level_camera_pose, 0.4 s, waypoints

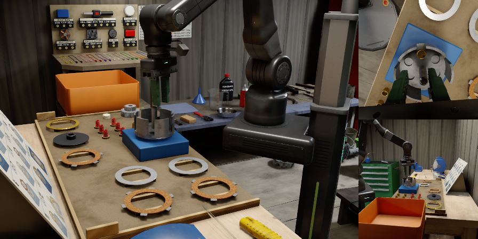R -46 316 1103, 6 100 -5, -57 -1 -82, 31. Base. Camera 1357, 1 32 95, 100 -2 0
R489579526506600495443499418031 B500500500

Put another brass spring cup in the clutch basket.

R479583543504600498443500418031
